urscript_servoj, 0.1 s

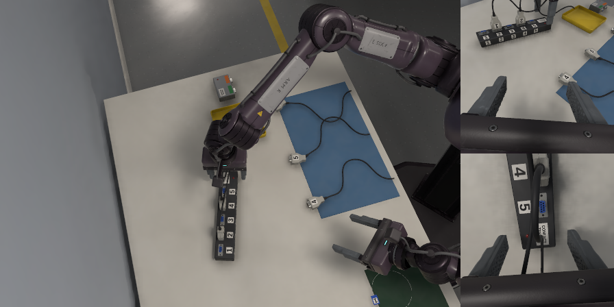R joints -45 135 8 74 -53 41 -104, 514 -524 53, -1 0 -100, 57 -82 -1, 75. L joints 96 24 -99 97 -23 14 -93, 500 -173 147, 6 -86 -50, -100 -7 0, 76. Torso joints 649. Camera 900 -115 1236, -33 -33 -88, -61 79 -7
servoj([-0.7795, 2.3631, 0.1440, 1.2883, -0.9189, 0.7211, -1.8160]) # right
rq_move(81) # right
servoj([1.6715, 0.4271, -1.7253, 1.6873, -0.4002, 0.2440, -1.6252]) # left
rq_move(79) # left
set_torso([0.649])

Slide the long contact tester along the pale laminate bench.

servoj([-0.8278, 2.3444, 0.1591, 1.2907, -0.8766, 0.6851, -1.7940]) # right
servoj([1.6711, 0.4282, -1.7255, 1.6880, -0.3995, 0.2441, -1.6258]) # left
